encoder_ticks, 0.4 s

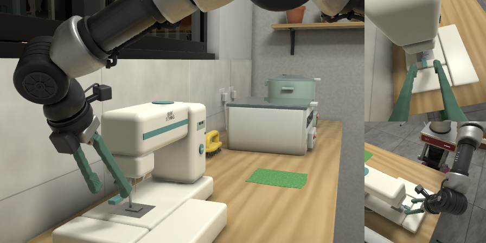R joints -33 67 -26 57 -9 72 114, 675 102 121, -2 -58 -82, -100 2 1, 47. Torso joints 234. Camera 287 714 347, 37 -92 -15, -93 -37 0
1677,2812,1747,2691,1943,2863,3345,47,234

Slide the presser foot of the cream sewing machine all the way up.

1691,2829,1746,2723,1942,2804,3344,41,234
